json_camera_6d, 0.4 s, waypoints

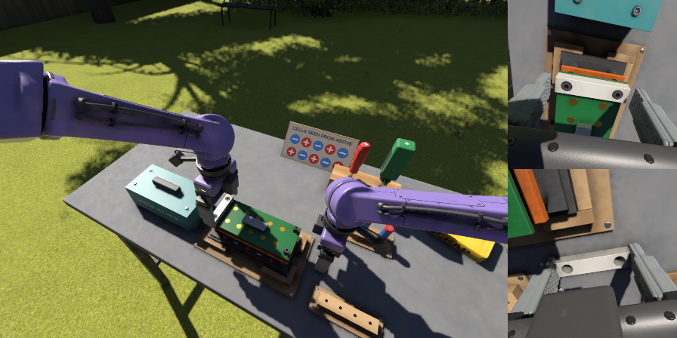R 182 206 576, 0 70 71, 45 -64 63, 85. L -80 87 557, 0 70 71, 45 -63 63, 94. Base. Head 3 45. Camera 571, 0 -70 -71
{"right": {"position": [0.182, 0.206, 0.576], "rotation": [-0.893, -0.320, 0.316, 0.449, -0.636, 0.627], "gripper": 0.085}, "left": {"position": [-0.080, 0.087, 0.557], "rotation": [-0.891, -0.325, 0.316, 0.453, -0.633, 0.627], "gripper": 0.094}, "base": [0.000, 0.000, 0.000], "head": [0.048, 0.793]}

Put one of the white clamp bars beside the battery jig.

{"right": {"position": [0.182, 0.207, 0.575], "rotation": [-0.893, -0.321, 0.316, 0.450, -0.636, 0.626], "gripper": 0.078}, "left": {"position": [-0.081, 0.095, 0.564], "rotation": [-0.891, -0.325, 0.317, 0.454, -0.636, 0.624], "gripper": 0.094}, "base": [0.000, 0.000, 0.000], "head": [0.048, 0.793]}
